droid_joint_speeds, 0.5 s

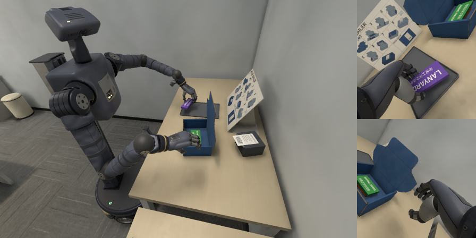R joints 10 13 19 125 45 -79 -24, 523 -266 194, 43 19 -88, 80 37 47, 42, tips 14 18 124, 21 75 125, 4 75 125, -13 75 122, -27 77 109. L joints 52 67 -69 101 69 -42 6, 539 311 65, 0 0 -100, -88 48 0, 47, tips 16 -15 124, 21 -77 125, 4 -76 125, -13 -76 122, -27 -73 109. Torso joints 662. Base. Camera 513 -735 721, -5 79 -62, 100 2 -6

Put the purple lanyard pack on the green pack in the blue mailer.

[0.00, 0.00, 0.00, 0.00, 0.00, 0.00, 0.00, 0.57, 0.000, 0.000, 0.000, 0.000, 0.000, 0.000, 0.000, 0.000, 0.000, 0.000, 0.000, 0.000, 0.000, 0.000, 0.000, 0.24, -0.63, 0.02, 0.30, -0.91, -0.91, 1.48, 0.67, 0.000, 0.000, 0.000, 0.000, 0.000, 0.000, 0.000, 0.000, 0.000, 0.002, 0.002, -0.002, 0.000, 0.000, 0.000, -0.001, 0.000, 0.000, 0.000]
